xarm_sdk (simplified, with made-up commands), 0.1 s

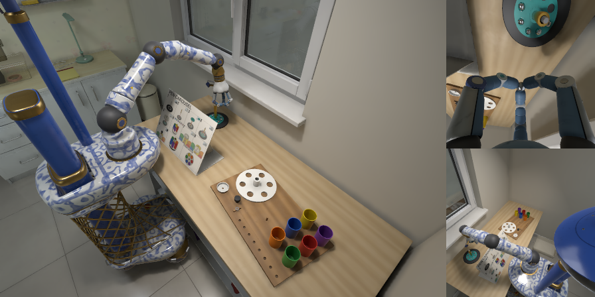R 647 7 914, 2 -20 -98, 97 -23 7, 11, tips 0 -13 132, 12 7 131, -12 7 132. Base. Camera -61 -869 1675, 45 55 -70, 78 -63 0
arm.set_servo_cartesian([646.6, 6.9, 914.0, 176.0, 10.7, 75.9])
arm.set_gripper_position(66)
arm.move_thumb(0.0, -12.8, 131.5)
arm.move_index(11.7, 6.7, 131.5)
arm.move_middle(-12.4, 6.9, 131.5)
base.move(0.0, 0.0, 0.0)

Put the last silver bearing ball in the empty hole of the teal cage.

arm.set_servo_cartesian([665.0, 59.7, 914.2, 176.0, 12.1, 78.5])
arm.set_gripper_position(0)
arm.move_thumb(0.0, -7.8, 128.5)
arm.move_index(4.2, 2.7, 126.5)
arm.move_middle(-3.9, 2.3, 126.0)
base.move(0.0, 0.1, 0.0)
